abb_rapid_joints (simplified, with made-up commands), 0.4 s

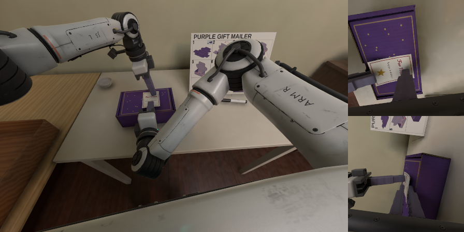R joints 93 -5 -122 115 -160 111 41, 487 17 883, 97 -5 -26, -25 1 -97, 11. L joints 98 5 -100 52 -71 81 -48, 578 1 879, -1 -17 -98, 100 -5 0, 0. Torso joints 274. Base. Camera 143 -14 1237, 61 -12 -78, -19 -98 0
T_ROB_R: MoveAbsJ [92.8,-4.7,-121.7,114.7,-159.5,110.6,40.7], v10, fine, tool0;
T_ROB_R: g_MoveTo 11.3;
T_ROB_L: MoveAbsJ [98.1,5.0,-99.6,52.1,-71.0,81.2,-47.6], v10, fine, tool0;
T_ROB_L: g_MoveTo 0.0;
Set_torso [274.1];
Set_base [0.0,0.0,0.0];

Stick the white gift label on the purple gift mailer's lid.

T_ROB_R: MoveAbsJ [95.8,-8.0,-122.3,117.6,-154.4,113.3,45.2], v60, fine, tool0;
T_ROB_L: MoveAbsJ [97.8,5.0,-99.7,51.9,-71.0,81.1,-47.8], v10, fine, tool0;
Set_torso [273.1];
Set_base [0.2,0.0,0.0];
